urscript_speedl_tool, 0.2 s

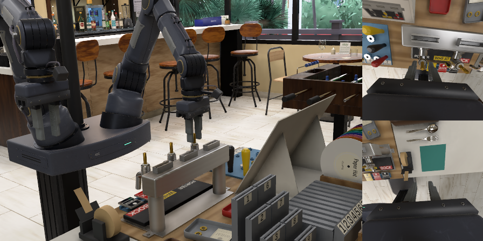R -319 268 965, 0 100 0, -64 0 -77, 30. L 24 396 1305, 0 100 0, -63 0 -77, 30. Base. Camera 579, -1 25 97, 100 4 0

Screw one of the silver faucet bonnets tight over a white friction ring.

speedl(in_tool([0.000, 0.000, 0.000, 0.00, 0.00, 0.00]), a=5) # right
rq_move(186) # right
speedl(in_tool([-0.007, -0.028, -0.125, 0.00, -0.01, -0.02]), a=5) # left
rq_move(185) # left
set_base([0.000, 0.000, 0.00])
